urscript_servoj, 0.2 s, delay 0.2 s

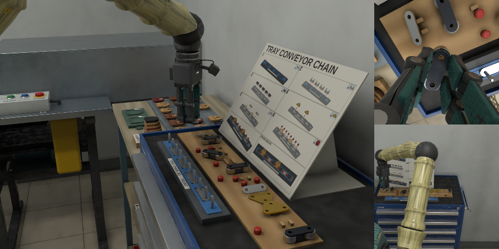R joints 137 8 47 90 -38 -66 86, 741 76 1051, 1 0 -100, -56 -83 0, 22. Torso joints 534. Camera 568 -935 1400, 15 92 -35, 99 -17 -1
servoj([2.3949, 0.1345, 0.8136, 1.5713, -0.6632, -1.1599, 1.5029])
rq_move(206)
set_torso([0.534])

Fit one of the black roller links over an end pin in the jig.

servoj([2.5469, 0.1239, 0.6631, 1.7296, -0.5209, -1.0455, 2.0591])
rq_move(255)
set_torso([0.535])
